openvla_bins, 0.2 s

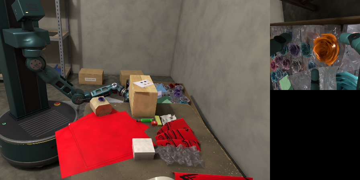R 29 151 1385, 55 83 5, -63 38 68, 100, tips 0 -58 152, 50 29 152, -51 29 152. Camera 1064, 8 -90 -42

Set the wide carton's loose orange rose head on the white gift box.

133 133 129 123 128 131 172 128 128 128 128 128 128 128 128 128
